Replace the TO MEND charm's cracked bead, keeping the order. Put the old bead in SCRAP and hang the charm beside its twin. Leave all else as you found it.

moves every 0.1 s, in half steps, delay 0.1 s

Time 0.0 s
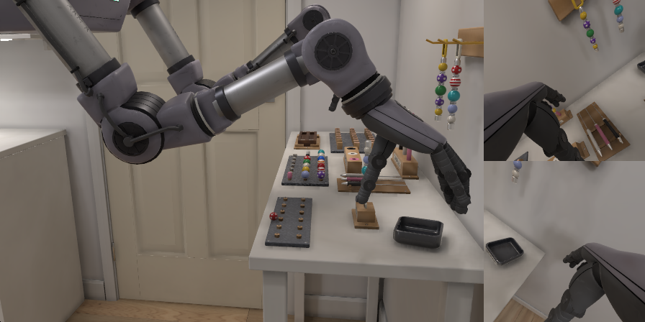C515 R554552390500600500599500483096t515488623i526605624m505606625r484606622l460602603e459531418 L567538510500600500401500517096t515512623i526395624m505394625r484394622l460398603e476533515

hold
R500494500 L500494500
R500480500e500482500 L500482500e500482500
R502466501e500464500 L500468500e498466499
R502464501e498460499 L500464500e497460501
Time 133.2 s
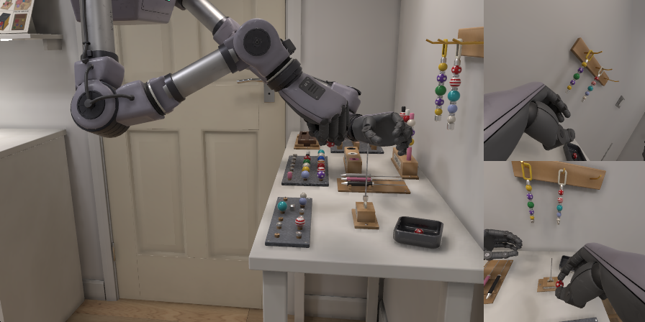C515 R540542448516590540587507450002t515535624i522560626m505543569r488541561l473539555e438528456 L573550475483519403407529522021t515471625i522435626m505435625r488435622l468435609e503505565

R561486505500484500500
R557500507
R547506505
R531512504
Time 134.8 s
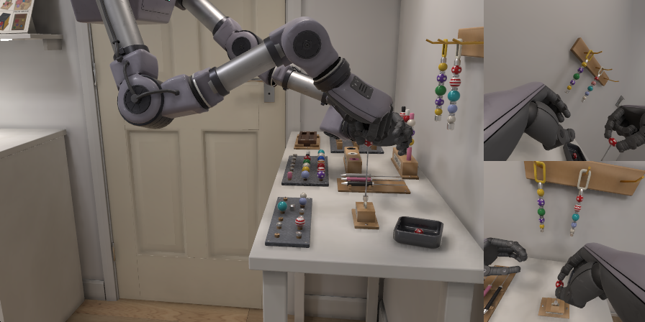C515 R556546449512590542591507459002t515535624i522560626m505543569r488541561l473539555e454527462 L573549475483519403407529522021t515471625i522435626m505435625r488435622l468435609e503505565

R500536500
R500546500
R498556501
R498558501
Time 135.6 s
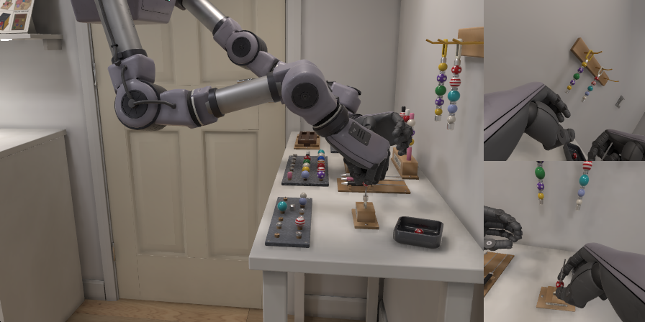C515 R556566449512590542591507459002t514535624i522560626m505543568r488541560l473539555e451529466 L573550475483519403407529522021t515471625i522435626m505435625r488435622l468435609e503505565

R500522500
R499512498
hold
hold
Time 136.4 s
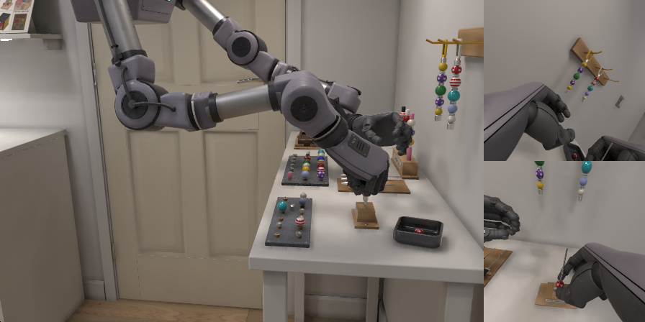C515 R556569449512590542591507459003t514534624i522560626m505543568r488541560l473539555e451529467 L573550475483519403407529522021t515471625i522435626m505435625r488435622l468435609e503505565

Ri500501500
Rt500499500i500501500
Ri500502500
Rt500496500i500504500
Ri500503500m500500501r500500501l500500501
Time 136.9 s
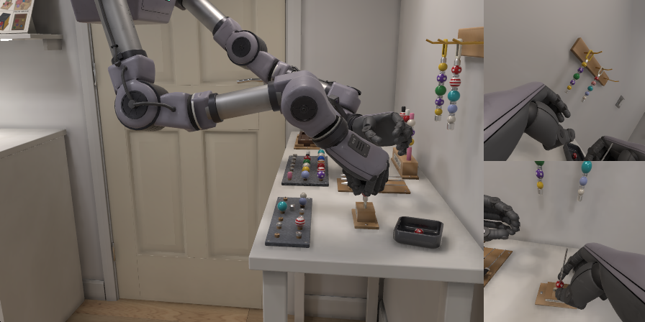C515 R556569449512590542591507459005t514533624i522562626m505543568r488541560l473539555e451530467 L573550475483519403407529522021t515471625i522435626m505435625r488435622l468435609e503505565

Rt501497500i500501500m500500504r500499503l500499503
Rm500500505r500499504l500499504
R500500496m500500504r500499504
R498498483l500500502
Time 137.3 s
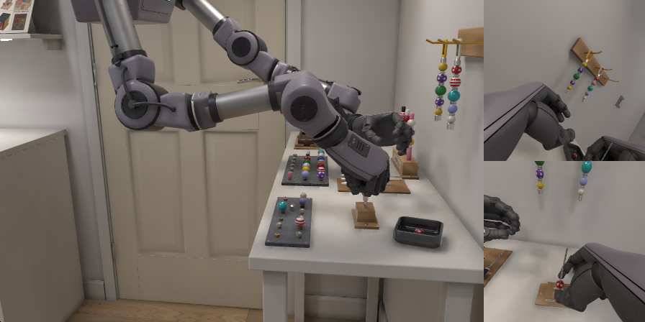C515 R556569449512590542591507459009t515529624i522564626m505543572r489540564l473538558e451529467 L573550475483519403407529522021t515471625i522435626m505435625r488435622l468435609e503505565

R492496471m500500501r500500502
R483494462m500500501
R469494466
R459492476
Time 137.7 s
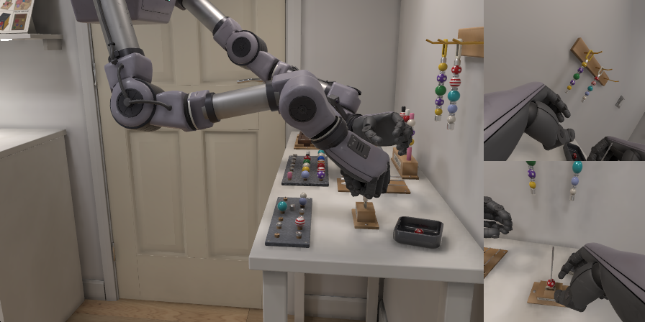C515 R553568443512590542591507459009t515529624i522564626m505543574r489540566l473538559e447528460 L573549475483519403407529522021t515471625i522435626m505435625r488435622l468435609e503505565

R463494490
R482496496
hold
hold
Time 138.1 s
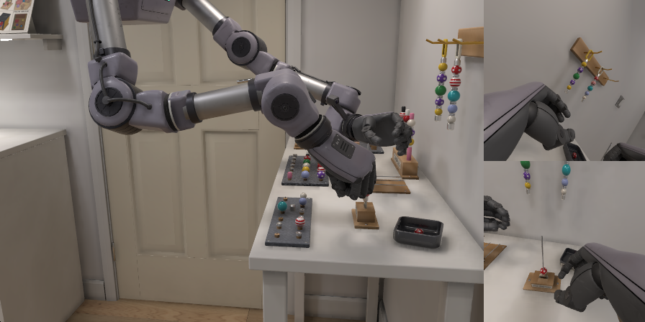C515 R547567441512590542591507459009t515529624i522564626m505543574r489540566l473538559e442528457 L573550475483519403407529522021t515471625i522435626m505435625r488435622l468435609e503505565

hold
hold
hold
Rt500495501i500506501
Rt500483503i502519503
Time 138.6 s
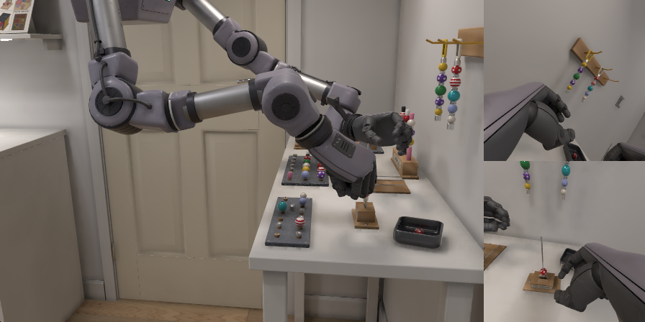C515 R547567441512590542591507459011t515528624i522566626m505543574r489540566l473538559e442528457 L573549475483519403407529522021t515471625i522435626m505435625r488435622l468435609e503505565

Rt500469501i503532501
Rt500466497i503532497
Rt500475496i502521496
hold
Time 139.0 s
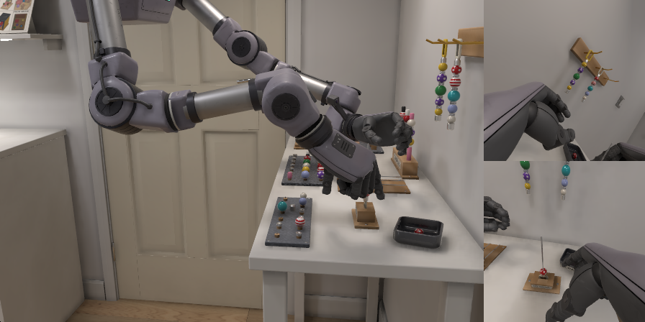C515 R547567441512590542591507459064t515493624i525600626m505543574r489540566l473538559e442528457 L573550475483519403407529522021t515471625i522435626m505435625r488435622l468435609e503505565

hold
hold
R486502489t501502501i500498501
R473504478t500505501i499494501
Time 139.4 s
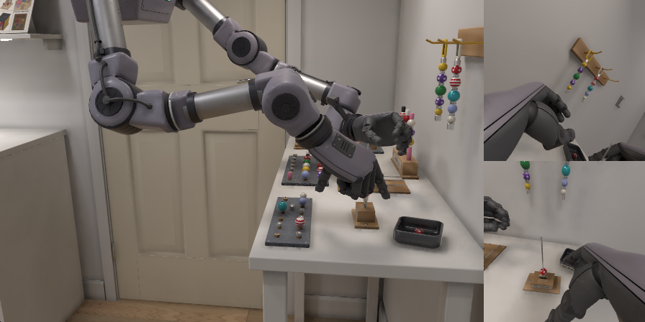C515 R547567440512590542591507459071t515488623i526604625m505543574r489540566l473538559e441528456 L573549475483519403407529522021t515471625i522435626m505435625r488435622l468435609e503505565

R466504473500498500500t500508501i499491501
R466502473502496499500t500510501i499491500
R466504473502494499500t500511501i499491499
R465504471500492500500t500509500i499490494
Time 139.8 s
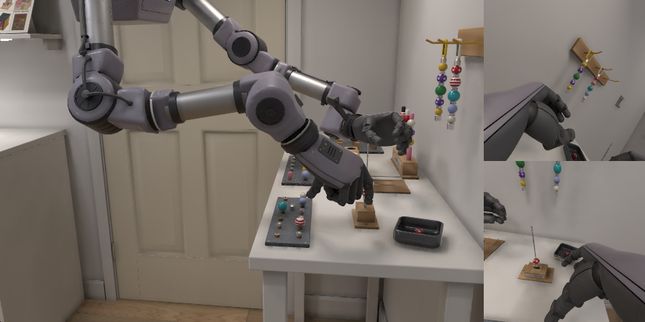C515 R539568434511590543592507462053t515499626i525592626m505543574r489540566l473538559e433525449 L573549475483519403407529522021t515471625i522435626m505435625r488435622l468435609e503505565

R465502471500490500500t500504499i499490490
R465502471500490500500t500502496i499490487
R466504473501490502500t500505492i499491490
R466504473501490502500t500508488i499491494
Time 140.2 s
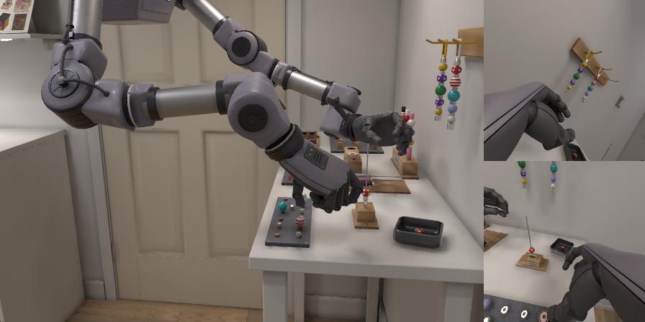C515 R531569428508590543595507468039t515507622i524577612m505543574r489540566l473538559e426520440 L573550475483519403407529522021t515471625i522435626m505435625r488435622l468435609e503505565

R465504471500490500500t500509487i499491498
R465504471500490500500t500510491i499490499
R468512473500488500500t500510496i499490500
R474520480500490500500t500510498i499495500
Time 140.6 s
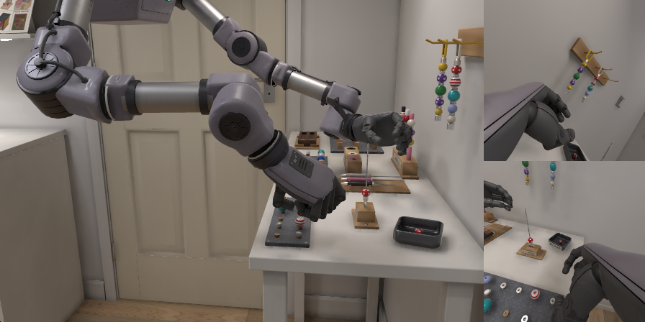C515 R524570422504590544597507476020t515519609i523565610m505543574r489540566l473538559e421513433 L573550475483519403407529522021t515471625i522435626m505435625r488435622l468435609e503505565

R482530491500494500500t500510499i499495500
R492534502t500509500
R498526505t500508500
Rt501497499i500497499m500500499r500500499
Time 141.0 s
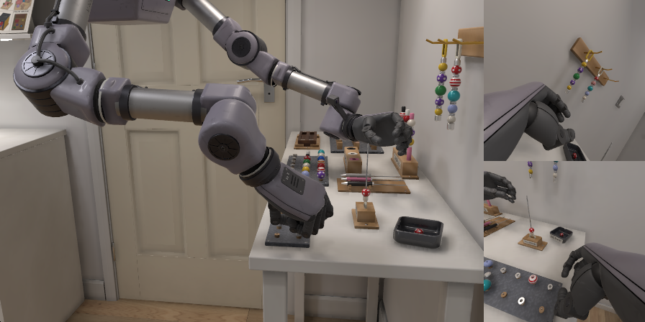C515 R521576422503590544597507479006t515530609i522560610m505543574r489540566l473538559e422514434 L573550475483519403407529522021t515471625i522435626m505435625r488435622l468435609e503505565

Rt500496500i500499500m500500501r500499500
Rt500499500i500501500r500500501
Rt500503500m500500501r500500501
R501502502t500505500i500501500
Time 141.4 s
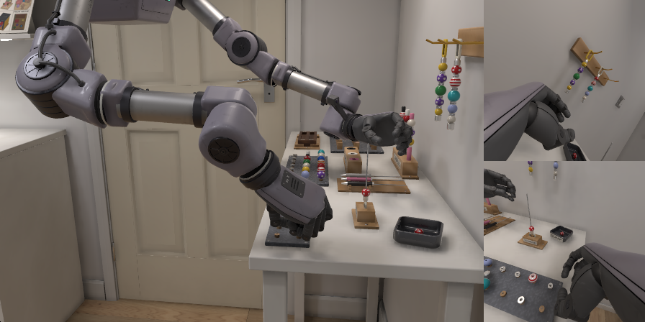C515 R521576422503590544597507479008t516529608i522560609m505543575r489540567l473538559e422515434 L573550475483519403407529522021t515471625i522435626m505435625r488435622l468435609e503505565

R503510514t500502499i500498499m500500498r500500499
R505520527500498500500t500501500i500499500m500500499
R505524527t500501500i500499500
R502520517t500502500i500499500m500500498r500500498l500500498
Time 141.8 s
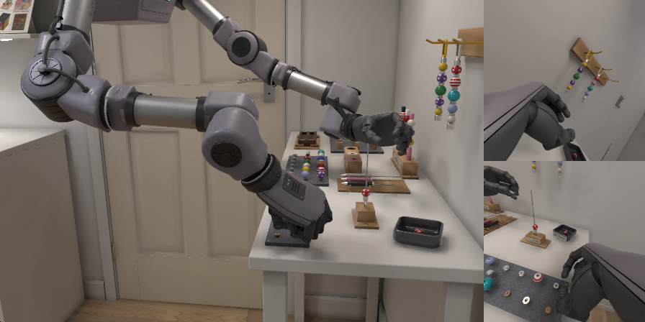C515 R522580426503590544598507479005t516531608i522559609m505543574r489540566l473538559e423518438 L573550475483519403407529522021t515471625i522435626m505435625r488435622l468435609e503505565

R500514509t500501500i500501500m500500501r500500501l500500501
R500510504r500500501l500500501
hold
R500502500
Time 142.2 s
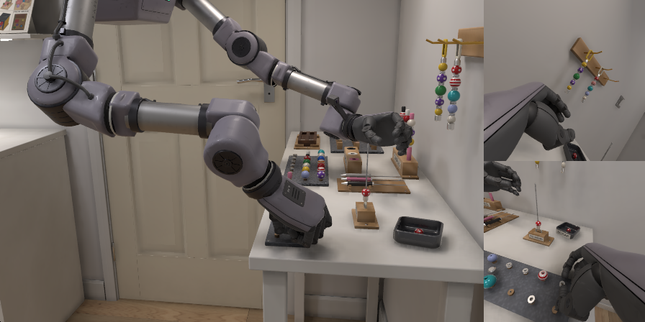C515 R522582427503590544598507479004t516532608i522560609m505543574r489540566l473538560e423519440 L573549475483519403407529522021t515471625i522435626m505435625r488435622l468435609e503505565

Rt500502500i500499500
Rt500505500i500495500
hold
Rt500504500i500495500
Rt500498500i500495500
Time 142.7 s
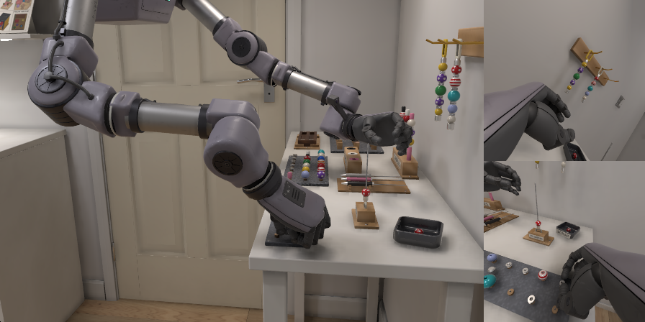C515 R522582427503590544598507479000t516536608i522556609m505543574r489540566l473538560e423519440 L573550475483519403407529522021t515471625i522435626m505435625r488435622l468435609e503505565

Rt500499500i500499500
Rt500502498i500499498m500500498r500500498l500500498
Rm500500497r500500497
Ri500497499m500500497r500500497l500500497
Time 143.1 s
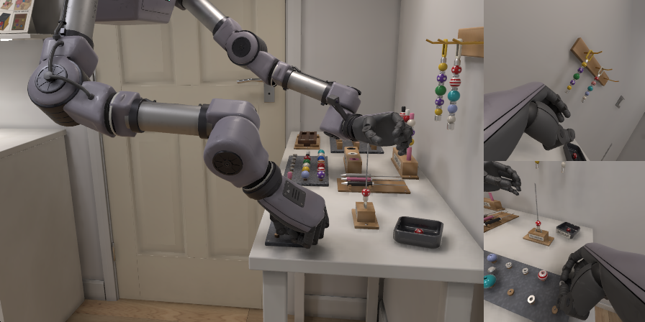C515 R522582427503590544598507479000t515536608i522555609m505543573r489540565l473538559e423519440 L573550475483519403407529522021t515471625i522435626m505435625r488435622l468435609e503505565

Rt501502500m500500497r500500497
Rm500500497r500501498l500501498
R500498500r500501498
R500488500t501503499
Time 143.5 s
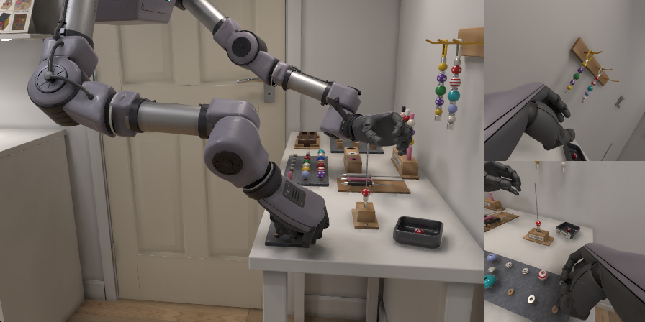C515 R522582427503590544598507479000t516535609i521554610m505543569r489541562l473538556e423519440 L573549475483519403407529522021t515471625i522435626m505435625r488435622l468435609e503505565

R500476500
R505462506500502500500
R514452513500504500500
R523448527500506500500
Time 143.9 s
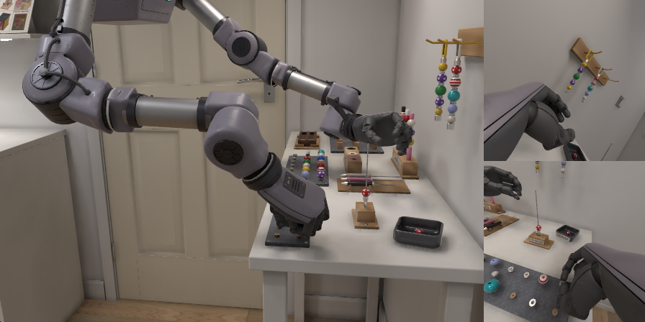C515 R523576428503590544597507478000t516535609i521554610m505543569r489541561l473539556e421517438 L573550475483519403407529522021t515471625i522435626m505435625r488435622l468435609e503505565

R532442535500510500500
R541434544502512499500
R543428550502512499500
R547424552500514500500
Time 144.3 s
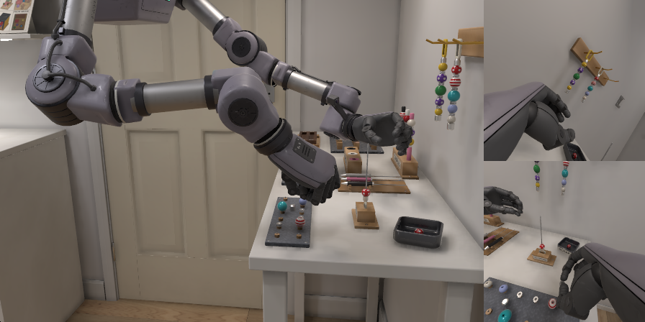C515 R530563436507590544596507471000t516535609i521554610m505543569r488541561l473539556e425521442 L573550475483519403407529522021t515471625i522435626m505435625r488435622l468435609e503505565

R547424552500514500500
R547432548500512500500
R548440541501510502500
R553462529501508502500
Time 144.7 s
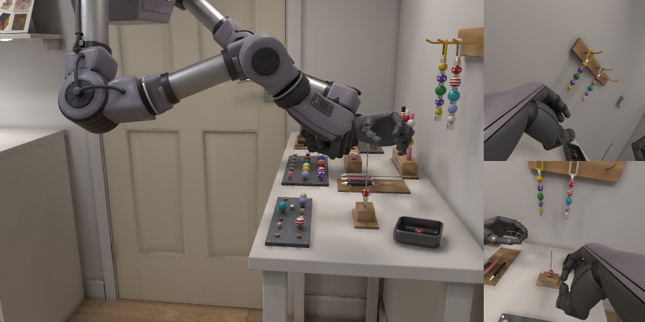C515 R541547446511590543592507462000t516535609i521554610m505543569r488541561l473539556e438527453 L573550475483519403407529522021t515471625i522435626m505435625r488435622l468435609e503505565

R558484517500504500500
R555500510
R547506505
R533512503
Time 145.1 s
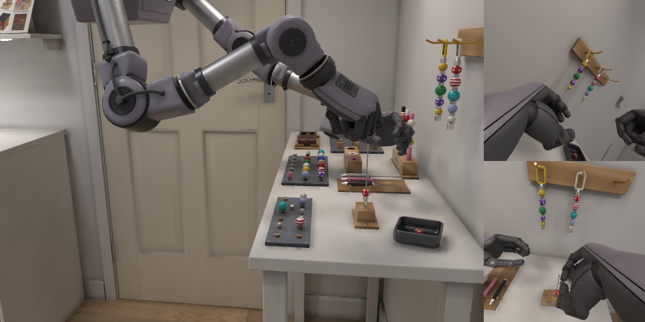C515 R553544450512590543591508459000t516535609i521554610m505543569r488541561l473539556e452527461 L573549475483519403407529522021t515471625i522435626m505435625r488435622l468435609e503505565

R521514501
R510510502
hold
hold
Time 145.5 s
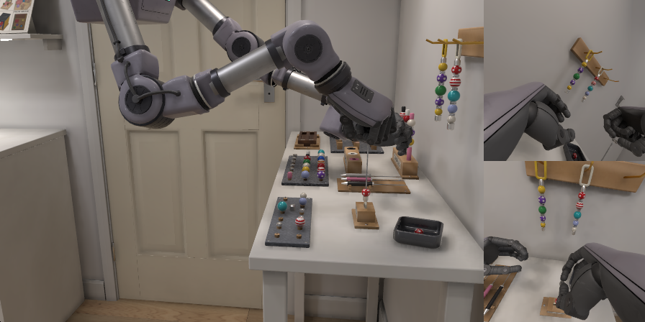C515 R557546450512590543591507460000t516535609i521554610m505543569r488541561l473539556e454527463 L573550475483519403407529522021t515471625i522435626m505435625r488435622l468435609e503505565

hold
hold
hold
R501500497
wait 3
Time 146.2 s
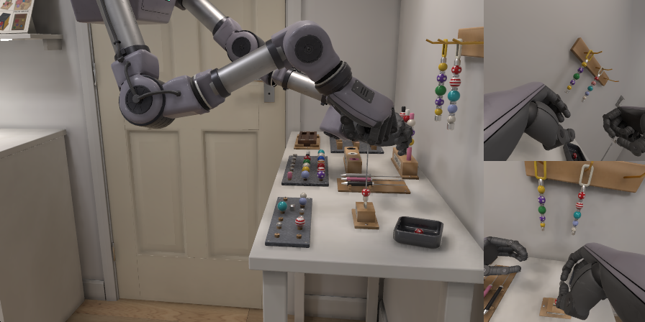C515 R557546450512590543591507459000t516535609i521554610m505543569r489541561l473539556e454527463 L573549475483519403407529522021t515471625i522435626m505435625r488435622l468435609e503505565

hold
R501502502
hold
R500504500
R500506500
R500508500
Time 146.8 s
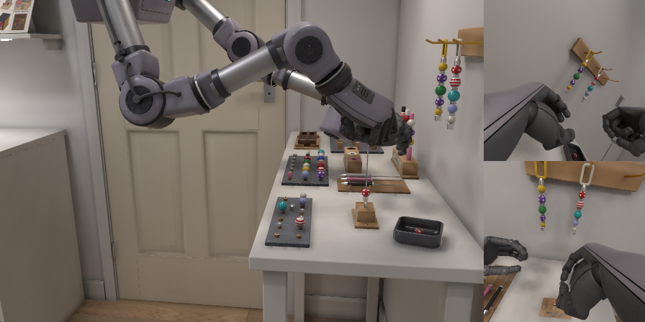C515 R557547450512590543591507459000t516535609i521554610m505543569r489541561l473539556e454527463 L573549475483519403407529522021t515471625i522435626m505435625r488435622l468435609e503505565

R500512500
R500518500
R500524500
R500530500
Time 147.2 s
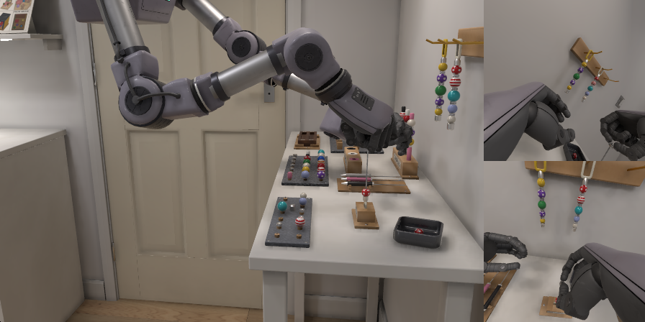C515 R557550450512590543591507460000t516535609i521554610m505543569r488541561l473539556e454528464 L573550475483519403407529522021t515471625i522435626m505435625r488435622l468435609e503505565

R500540500
R500546500
R498548501
R500548500
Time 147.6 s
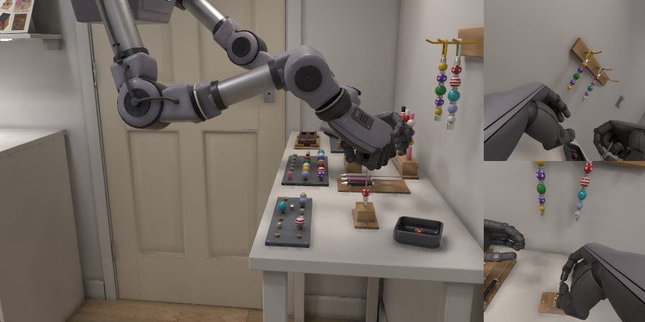C515 R557560450512590543591508460000t516535609i521554610m505543569r488541561l473539556e453529466 L573549475483519403407529522021t515471625i522435626m505435625r488435622l468435609e503505565

R500542500
R500534500
R500526500
R500518500
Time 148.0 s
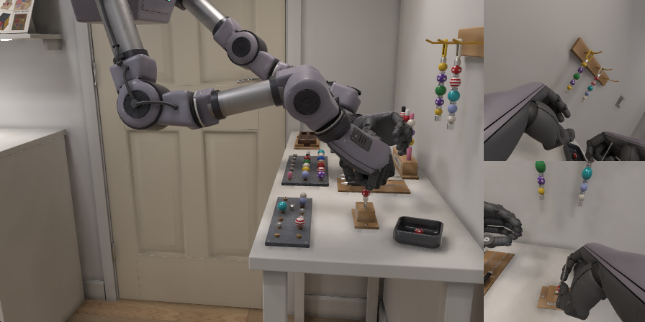C515 R557568450512590543591507459000t516535609i521554610m505543569r489541561l473539556e452529467 L573550475483519403407529522021t515471625i522435626m505435625r488435622l468435609e503505565

R500510500
Rt500503499m500500499l500500499
hold
hold
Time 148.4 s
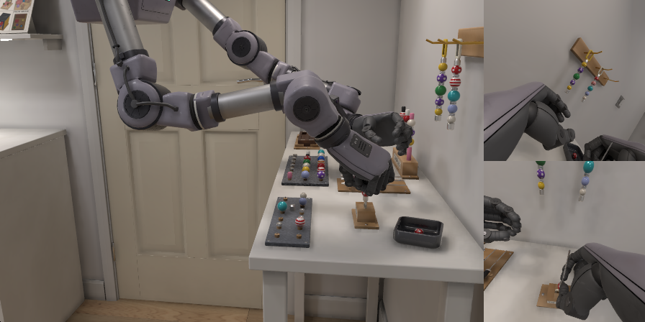C515 R557569450512590543591507459000t515535609i521554610m505543568r488541561l473539555e452529467 L573549475483519403407529522021t515471625i522435626m505435625r488435622l468435609e503505565

hold
Rt500502499i500499499
Rt501500500i500499500
Rt500499500i500501500
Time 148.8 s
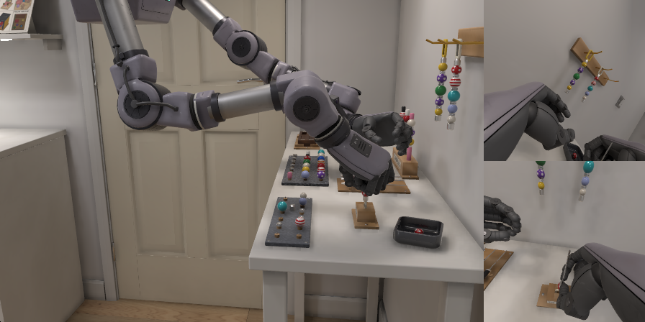C515 R557569450512590543591507459000t515535609i522554610m505543568r488541561l473539555e452529467 L573550475483519403407529522021t515471625i522435626m505435625r488435622l468435609e503505565

hold
Rt500498500i500502500
Rt500496500i501506500m500500503r500499502l500499502
Rt500497500m500500504r500499504l500499503
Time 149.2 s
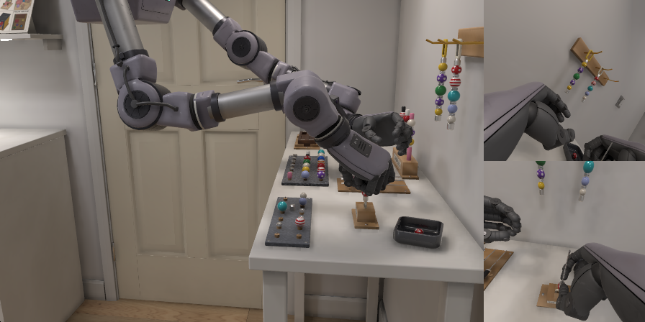C515 R557569450512590543591507459002t515533609i522557610m505543569r489541561l473538555e452529467 L573550475483519403407529522021t515471625i522435626m505435625r488435622l468435609e503505565

Rt500499500i500503500m500500505l500499504
Rr500500503
hold
R500498491t500498500i500503500m500500501l500500501
